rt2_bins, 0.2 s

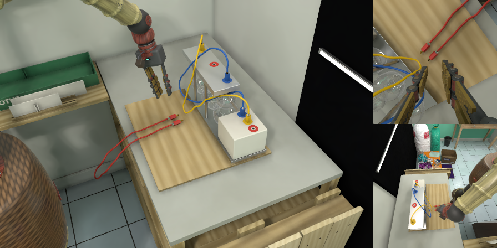R 686 228 973, 12 -20 -97, -65 73 -22, 31. Camera 240 -734 1773, 36 64 -68, 85 -53 -6

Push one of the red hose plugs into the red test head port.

0 125 119 106 155 117 61 196
